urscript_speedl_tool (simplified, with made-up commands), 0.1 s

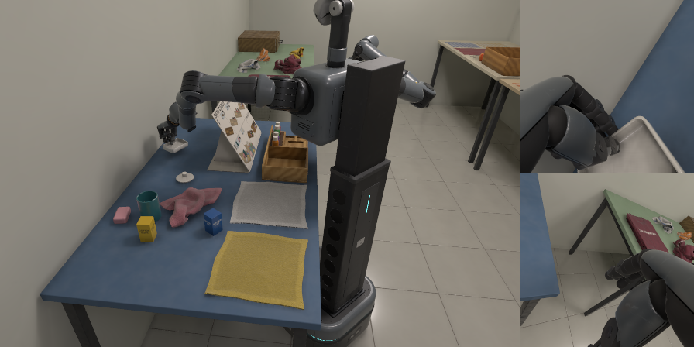R 428 524 1767, 0 100 0, -63 0 78, 96, tips 17 -13 122, 29 106 123, 6 107 125, -18 107 121. L -439 734 1504, -6 100 4, 80 7 -59, 0, tips 17 -39 123, 24 -54 125, 6 -53 124, -14 -43 56. Base. Camera 789, 0 52 85, 100 1 0

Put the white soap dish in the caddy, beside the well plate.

right: speedl(in_tool([0.000, 0.000, 0.000, 0.00, 0.00, 0.00]), a=5)
right: rq_move(0)
right: set_thumb([0.000, 0.000, 0.000])
right: set_index([0.000, 0.000, 0.000])
right: set_middle([0.000, 0.000, 0.000])
right: set_ring([0.000, 0.000, 0.000])
left: speedl(in_tool([0.000, 0.006, -0.053, -0.04, -0.01, 0.04]), a=5)
left: rq_move(255)
left: set_thumb([0.000, 0.000, 0.000])
left: set_index([0.000, 0.000, 0.000])
left: set_middle([0.000, 0.000, 0.000])
left: set_ring([0.000, 0.000, 0.000])
set_base([0.000, 0.000, 0.00])
